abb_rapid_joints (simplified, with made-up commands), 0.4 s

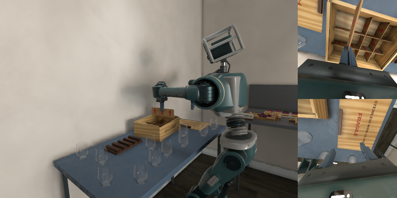R joints 123 61 -123 131 -81 77 45, 339 -235 979, 1 1 -100, 34 -94 0, 76. L joints 89 1 -85 63 87 -94 65, 522 -37 977, 0 0 -100, -7 100 0, 2. Torso joints 394. Base. Camera -281 1076 1281, 64 -75 -15, -77 -64 -4
T_ROB_R: MoveAbsJ [122.9,61.2,-123.1,131.4,-81.1,76.9,44.9], v10, fine, tool0;
T_ROB_R: g_MoveTo 76.0;
T_ROB_L: MoveAbsJ [89.0,1.1,-85.1,62.6,86.6,-94.0,65.4], v10, fine, tool0;
T_ROB_L: g_MoveTo 1.8;
Set_torso [394.3];
Set_base [0.0,0.0,0.0];

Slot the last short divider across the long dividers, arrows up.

T_ROB_L: MoveAbsJ [88.0,0.9,-85.6,62.0,85.8,-93.0,64.9], v30, fine, tool0;
T_ROB_L: g_MoveTo 0.0;
Set_base [-0.1,0.0,0.0];
